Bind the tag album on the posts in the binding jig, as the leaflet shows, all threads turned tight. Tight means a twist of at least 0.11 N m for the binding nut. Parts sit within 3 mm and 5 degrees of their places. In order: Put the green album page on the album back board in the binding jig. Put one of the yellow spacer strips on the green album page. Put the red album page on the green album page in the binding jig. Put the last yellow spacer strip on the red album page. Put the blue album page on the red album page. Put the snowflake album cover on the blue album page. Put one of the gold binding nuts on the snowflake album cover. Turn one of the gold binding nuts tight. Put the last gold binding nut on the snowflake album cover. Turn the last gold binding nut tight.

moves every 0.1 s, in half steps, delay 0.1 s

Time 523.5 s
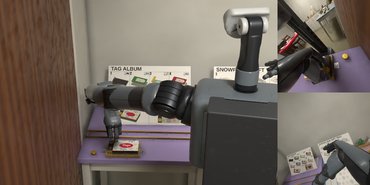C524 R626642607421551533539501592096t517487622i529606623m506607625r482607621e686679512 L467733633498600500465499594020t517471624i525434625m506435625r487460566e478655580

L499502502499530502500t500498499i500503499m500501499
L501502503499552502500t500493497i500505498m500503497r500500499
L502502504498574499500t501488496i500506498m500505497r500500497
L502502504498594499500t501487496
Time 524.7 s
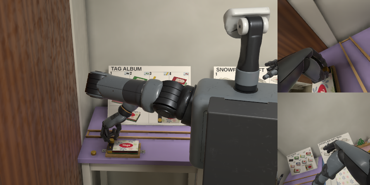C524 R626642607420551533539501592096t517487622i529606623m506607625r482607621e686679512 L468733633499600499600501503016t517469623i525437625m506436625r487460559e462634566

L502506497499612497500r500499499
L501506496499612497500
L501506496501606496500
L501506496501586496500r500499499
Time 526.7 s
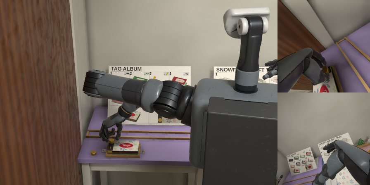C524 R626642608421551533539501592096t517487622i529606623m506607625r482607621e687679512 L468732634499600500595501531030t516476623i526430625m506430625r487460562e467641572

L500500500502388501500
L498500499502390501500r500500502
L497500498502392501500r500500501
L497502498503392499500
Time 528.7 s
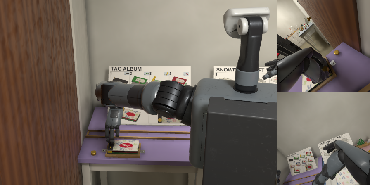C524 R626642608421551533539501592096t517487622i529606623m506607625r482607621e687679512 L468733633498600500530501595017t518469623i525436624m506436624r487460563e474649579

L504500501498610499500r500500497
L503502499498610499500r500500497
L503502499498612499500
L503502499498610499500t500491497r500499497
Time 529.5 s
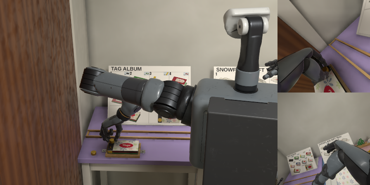C524 R626642607420551533539501592096t517487622i529606623m506607625r482607621e686679512 L469734633500600498592500461017t517470623i525437625m506436625r487459557e459628561

L501504496501606498500
L498502496502586497500
L497502498502560497500
L497502501501532498500
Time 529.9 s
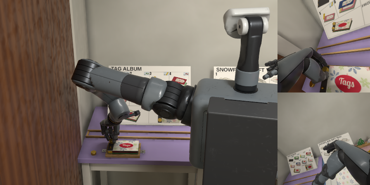C524 R626642607420551533539501592096t517487622i529606623m506607625r482607621e687679512 L469734632500600498545498411017t517470623i525437625m506436625r487458557e457620554

hold
L497502501
hold
L497502501500496500500t499493498i500504498m500504498
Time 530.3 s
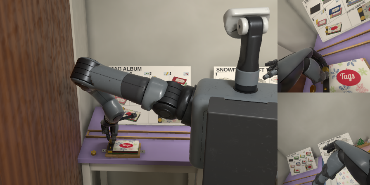C524 R626642607420551533539501592096t517487622i529606623m506607625r482607621e687679512 L469734632501600498536498407017t517470623i525437625m506436625r487458557e457620553

L499500502498484499500t500498500i500502500m500501500
L502498504498466499500t500501500i500499500m500499500
L502498504499440502500i500499500m500499500
L502498504501418503500t501501500i500498500m500498500
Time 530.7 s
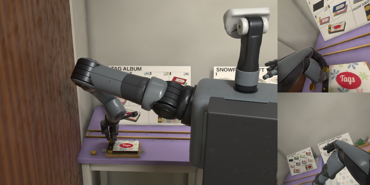C524 R626642607421551533539501592096t517487622i529606623m506607625r482607621e687679512 L469733633501600498552498415020t516472623i525436625m506435625r487458557e458622555

L501496506501402503500t501502500i500497500m500498500
L498496506501392503500t500505500i501494500m500496500r500501501
L499498504499386502500r500501505
L499500504499384502500t500503500
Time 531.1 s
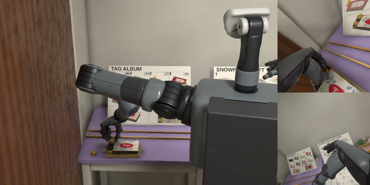C524 R626642607421551533539501592096t517487622i529606623m506607625r482607621e687679512 L469733634500600499596500472026t517475623i525432625m506432625r487458557e461633564

L498500503501384503500t500501500r500501506
L497500501502386501500r500501505
L498500499502386501500r500501504
L498502499500390500500r500500503
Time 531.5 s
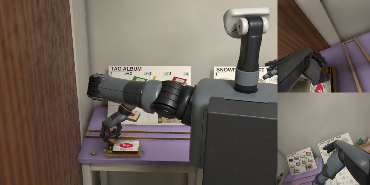C524 R626642608421551533539501592096t517487622i529606623m506607625r482607621e687679512 L468733634499600500584501554030t517476623i526430625m506430625r487460565e469645574

L498502499500412500500
L498502499500438500500
L498502499500468500500
hold
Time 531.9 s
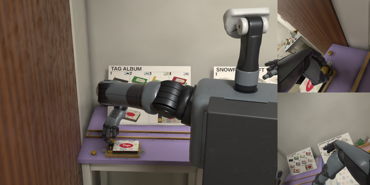C524 R626642608421551533539501592096t517487622i529606623m506607625r482607621e687679512 L467733634498600499539501592030t517477623i526430625m506430625r487460567e475650579

L501500498502500501500
hold
L498500499500500500500
hold
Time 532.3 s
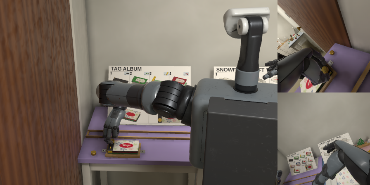C524 R626642607421551533539501592096t517487622i529606623m506607625r482607621e687679512 L467733634498600500538501593030t517477623i526430625m506430625r487460567e475650579

hold
Lt500498501i500504500m500504500
Lt500496501i499506500m500506500
Lt500495500i499506500
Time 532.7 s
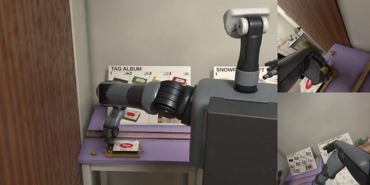C524 R626642607420551533539501592096t517487622i529606623m506607625r482607621e687679512 L467733634498600500538501593026t517475624i525432625m506432625r487460567e475650579

Lt500494500i499506500m500501500
Lt500494499i499506499m500499499
Lt500495500i499507500
Lt500495499i500504499m500505499
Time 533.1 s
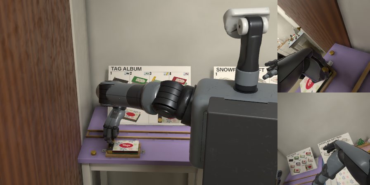C524 R626642607421551533539501592096t517487622i529606623m506607625r482607621e687679512 L467733634498600500538501593019t517471624i525437625m506433625r487460567e475650579

Lt501485495i499508497m500509497r500500498
Lt502481494i499510496m500511497r500500497
Lt502482494
Lt502482494i499510497m500510497r500500497
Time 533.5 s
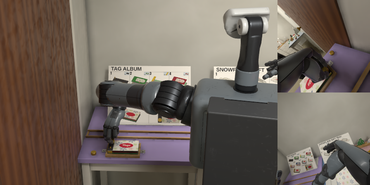C524 R626642608421551533539501592096t517487622i529606623m506607625r482607621e687679512 L467733634498600500538501593016t517469623i525438625m506435625r487460564e475650579

Lr500500497
hold
Lr500500497
hold
L502500501500504500500
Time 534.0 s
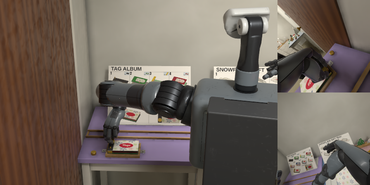C524 R626642607421551533539501592096t517487622i529606623m506607625r482607621e687679512 L467733634498600500538501593016t517469623i525438625m506435625r487460560e475650579

L502502501500524500500r500499497
L503504502500544500500
L503502502498554499500t502480493i499512496m500512495
L503502502498556499500t502478492i499514495m500513494r500499499
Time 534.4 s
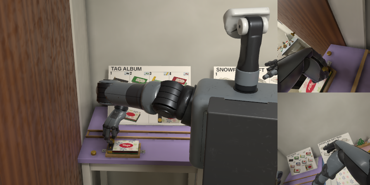C524 R626642607420551533539501592096t517487622i529606623m506607625r482607621e687679512 L468733634499600500561501579016t517469623i525438625m506435625r487459557e472648577

L503502502500556500500t502475491i499515495m500514494
L503502502500552500500r500499499
L503502502500534500500
hold
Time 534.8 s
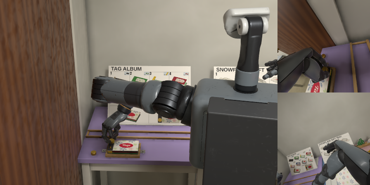C524 R626642607420551533539501592096t517487622i529606623m506607625r482607621e686679512 L468734634499600500585501553015t517469623i525438625m506436625r486458556e469644574

L502502501
hold
L502502501500504500500
L502502501500524500500
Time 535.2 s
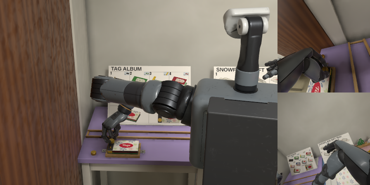C524 R626642607420551533539501592096t517487622i529606623m506607625r482607621e687679512 L468734634499600499586501551015t517469623i525438625m506436625r486457556e468644574

L503502502498544499500
L504502501498554499500
L504502501500556500500
L504502501501556498500
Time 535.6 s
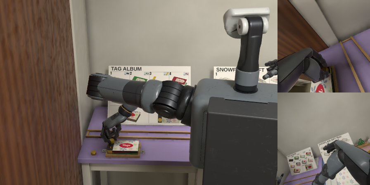C524 R626642607420551533539501592096t517487622i529606623m506607625r482607621e687679512 L468734634499600499598501518015t518468623i525439625m506436625r486457556e465639570

L503502499499552497500
L504502498498534499500t501477491i499511496m500516494
hold
hold
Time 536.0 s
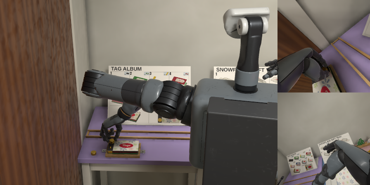C524 R626642607421551533539501592096t517487622i529606623m506607625r482607621e687679512 L469734634499600499600500493013t518467623i525440625m506435625r486457556e463635567

hold
L501502498500524500500
L502502497500546500500
L502502494501554498500t500478492m500518492
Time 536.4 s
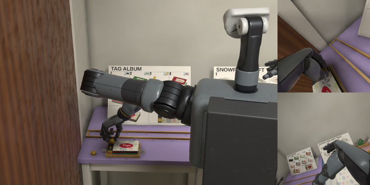C524 R626643608421551533539501592096t517487622i529606623m506607625r482607621e687679512 L469734635499600499597500476011t518466623i524443624m506434626r486457556e461633565

L500500493499556497500
L498500492498558499500t499480492i500505498m500519491
L497502491500552500500
L494502491500532500500t497483493i500501500m500519491
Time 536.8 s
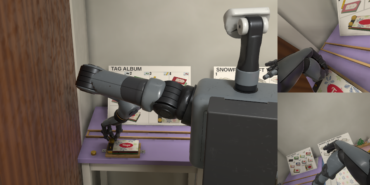C524 R626643608421551533539501592096t517487622i529606623m506607625r482607621e687679511 L470734634500600499579499439004t520462622i524448622m506435625r486457556e459627559

Lm500517493
hold
Lt495485493
Lt496489496m500513495
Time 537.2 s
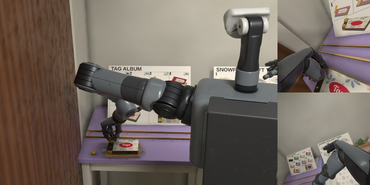C524 R626643608421551533539501592096t517487622i529606623m506607625r482607621e687679511 L470734634500600499576499435004t520462622i524447622m506435625r486457556e458626558

Lt498496499i500501500m500505499
L496500492t500501500i500499500m500499500
Lt500501500i500498500
Lt499502500i500498500m500499500
